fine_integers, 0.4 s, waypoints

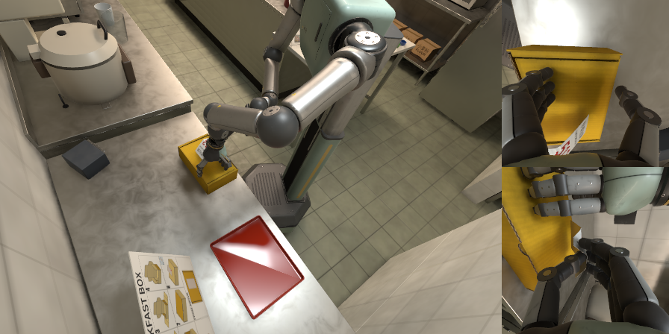R 460 132 962, 81 47 -34, 30 16 94, 0, tips 0 -7 144, 23 -1 144, 0 6 147, -23 2 146. L 481 248 897, 8 5 -100, 87 48 9, 96, tips 0 57 145, 23 -56 147, 0 -56 146, -23 -57 146. Base. Camera 527 842 1780, -20 -55 -81, -98 13 15
46049,13170,96205,11070,18924,13299,0,0,-746,14415,2303,-63,14439,0,595,14659,-2303,192,14554,48056,24780,89705,15792,26634,1302,9558,0,5748,14520,2303,-5577,14657,0,-5579,14648,-2303,-5726,14614,0,0,0

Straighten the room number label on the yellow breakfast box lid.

47480,14439,95650,11071,18924,13293,0,0,-146,14215,2303,1,14438,0,-605,14059,-2303,193,14654,48028,24817,89503,15759,26607,1401,9701,0,5711,14512,2303,-5569,14712,0,-5663,14710,-2303,-5673,14619,-2,-3,-1
